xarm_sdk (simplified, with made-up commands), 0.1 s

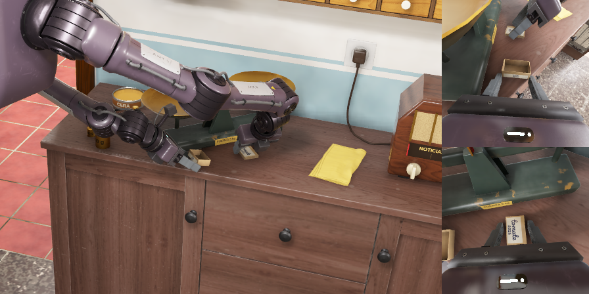R 618 -334 17, 35 51 -79, 83 -56 0, 53. L 457 -257 19, 67 -38 -63, -49 -87 0, 58. Camera -918 -1198 1010, 74 46 -49, 55 -83 6
right.set_servo_cartesian([618.0, -334.4, 16.8, 179.8, -38.2, 56.1])
right.set_gripper_position(408)
left.set_servo_cartesian([456.5, -256.8, 18.8, 179.9, -50.6, -29.2])
left.set_gripper_position(445)

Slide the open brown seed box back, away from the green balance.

right.set_servo_cartesian([615.8, -333.3, 27.9, 180.2, -38.2, 55.3])
left.set_servo_cartesian([456.5, -256.5, 18.7, 179.9, -50.7, -29.1])
left.set_gripper_position(423)
